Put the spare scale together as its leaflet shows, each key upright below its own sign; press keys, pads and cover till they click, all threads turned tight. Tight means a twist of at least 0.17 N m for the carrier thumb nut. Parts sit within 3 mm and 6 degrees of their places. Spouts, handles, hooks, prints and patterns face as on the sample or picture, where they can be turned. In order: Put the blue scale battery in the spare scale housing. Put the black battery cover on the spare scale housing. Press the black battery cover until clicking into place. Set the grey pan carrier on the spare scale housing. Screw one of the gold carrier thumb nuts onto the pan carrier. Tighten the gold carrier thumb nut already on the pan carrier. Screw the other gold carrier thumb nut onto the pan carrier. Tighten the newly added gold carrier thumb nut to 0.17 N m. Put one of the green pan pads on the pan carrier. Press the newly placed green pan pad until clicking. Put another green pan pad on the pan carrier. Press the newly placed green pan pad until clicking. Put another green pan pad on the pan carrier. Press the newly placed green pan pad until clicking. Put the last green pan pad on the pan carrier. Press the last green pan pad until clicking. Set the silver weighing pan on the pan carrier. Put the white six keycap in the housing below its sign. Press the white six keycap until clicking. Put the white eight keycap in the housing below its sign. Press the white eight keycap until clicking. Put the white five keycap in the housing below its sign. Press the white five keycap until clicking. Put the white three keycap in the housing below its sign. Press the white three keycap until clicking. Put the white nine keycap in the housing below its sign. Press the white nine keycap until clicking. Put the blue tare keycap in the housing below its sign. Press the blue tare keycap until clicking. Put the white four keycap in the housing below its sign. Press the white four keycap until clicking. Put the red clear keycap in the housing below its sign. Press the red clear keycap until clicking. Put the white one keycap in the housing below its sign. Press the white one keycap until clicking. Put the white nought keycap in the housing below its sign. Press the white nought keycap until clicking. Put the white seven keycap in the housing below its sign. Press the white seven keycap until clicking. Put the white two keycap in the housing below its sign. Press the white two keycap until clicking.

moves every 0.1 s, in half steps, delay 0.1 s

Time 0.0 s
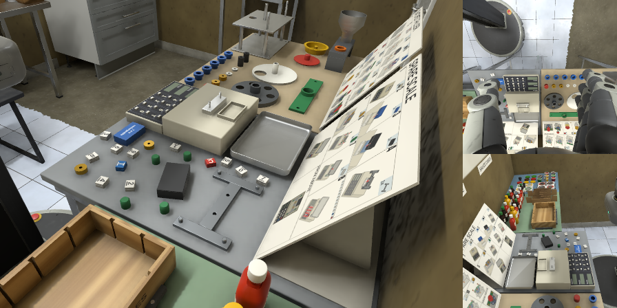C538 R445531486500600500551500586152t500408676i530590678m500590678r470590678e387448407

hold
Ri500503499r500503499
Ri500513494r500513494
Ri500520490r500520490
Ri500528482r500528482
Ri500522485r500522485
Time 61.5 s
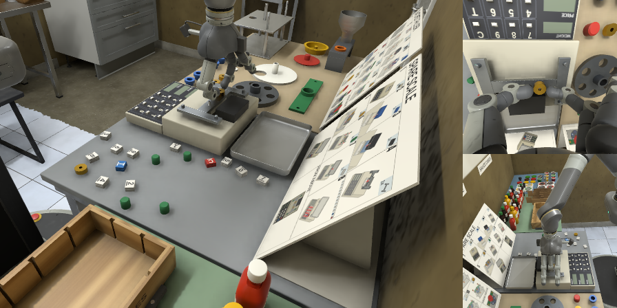C538 R501593432503600509532491594023t500476658i530624657m500522661r470623658e423470393

R500500498502404500500
R500500500502404502500
R500500500500402500500
R500502500500402500500
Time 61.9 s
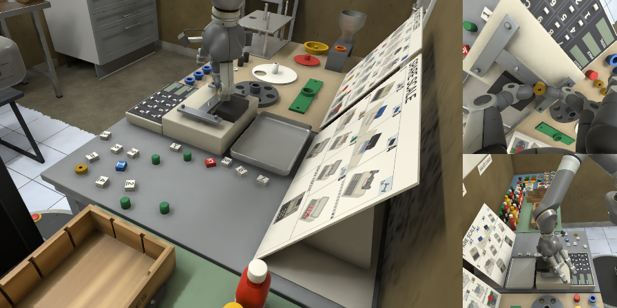C538 R501593432496600509459490591023t500476658i530624657m500522661r470623658e428475386

R500500500500400500500
R500500500500398500500t500505500m500494500
R500500500500398500500
R500500500500406500500e521534471
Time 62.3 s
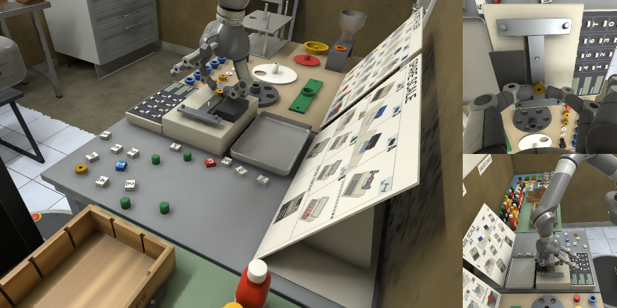C538 R501593431491600504407491536017t500478658i530624657m500518661r470623658e431480384

R500500502500442500500t500499499m500499499
Rt500501499i500497502m500497498r500499500
Ri500493506r500497502
Rt500501499i500493506m500496498r500496503e503504496
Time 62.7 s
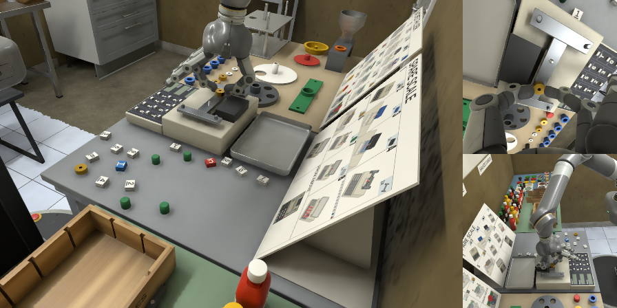C538 R501593432491600501401491511016t500478658i530622659m500517660r470619662e433483380

Rt500502499i500494505r500499501
Ri500493505r500501499
R500500500500506500500i500494504
R498500500500542500500i500495504r500501499e494490509
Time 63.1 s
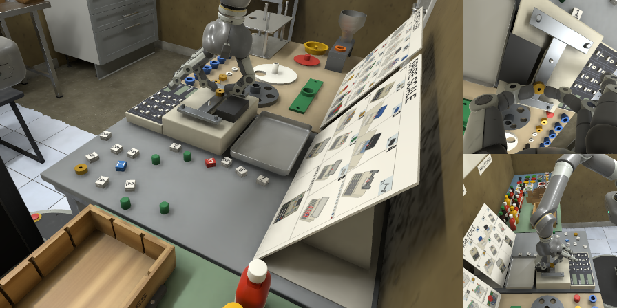C538 R501593432491600501401490513016t500478658i530614665m500517660r470616664e433484380

R498500500500582500500r500498501e487478518
R498500500500598500500r500496503
R498500500500600500500
R500500500500600500500r500496503
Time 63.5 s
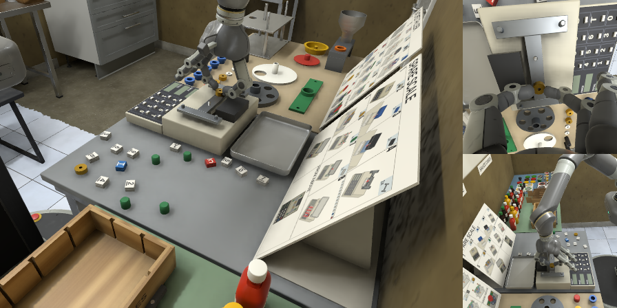C538 R501593432494600507432490573016t500478658i530611668m500517660r470614666e430479383

R500500500500598500500
R500500500500596500500
R498500500500596500500
R498500500500596500500
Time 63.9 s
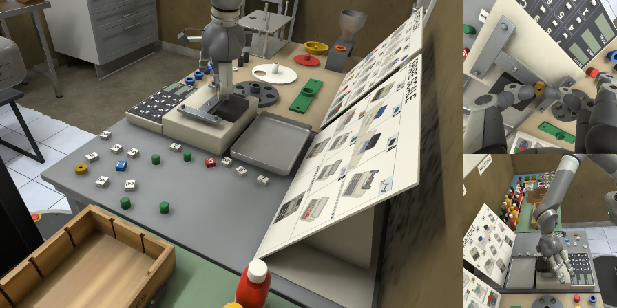C538 R501593432500600509500491600016t500478658i530611668m500517660r470611668e426473387

R498500500500596500500
R498500500500596500500
R498500498500596500500
R498500498500596500500
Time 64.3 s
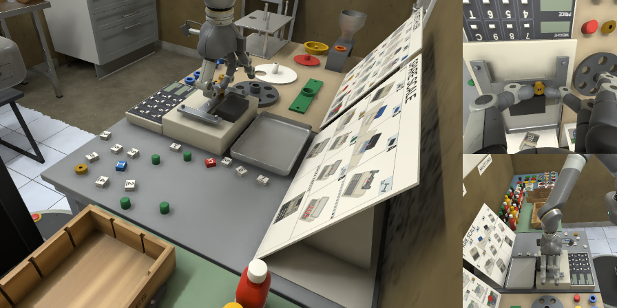C538 R502593432507600507567490573016t500479658i530611668m500518660r470611668e422469394

R498500500500596500500
R498500500500596500500i500500499
R498500500500596500500
R498500498500598500500i500499500
